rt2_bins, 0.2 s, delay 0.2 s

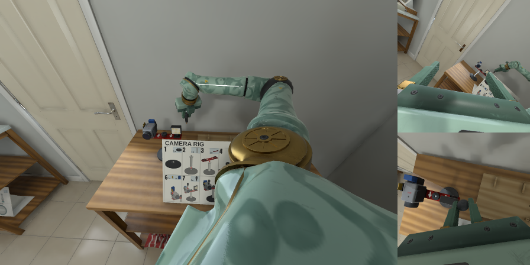R 399 -576 292, 34 -28 -90, -64 -76 -1, 22. L 370 249 344, 68 -73 -7, -64 -64 43, 110. Base. Head -63 38. Camera 71 -77 647, 36 -70 -62, -89 -46 0

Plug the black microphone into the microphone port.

0 159 149 129 127 127 134 255 128 128 128 128 128 128 0 128 128 128 128 128
